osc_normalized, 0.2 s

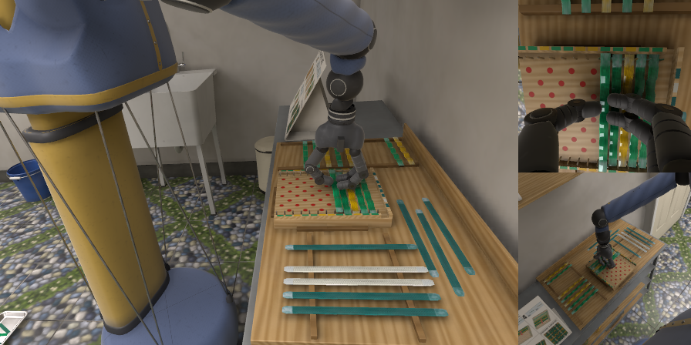R 676 -16 50, -8 7 -99, 98 21 -6, 7, tips 0 -16 159, 15 13 160, -15 14 160. Base. Camera 797 -789 499, -34 82 -46, 94 34 -9

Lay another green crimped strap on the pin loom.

[0.000, 0.000, 0.000, 0.000, 0.000, 0.000, 1.00, 0.000, 0.000, 0.000, 0.000, 0.003, 0.008, 0.000, 0.000, 0.000, 0.000, 0.000, 0.000]
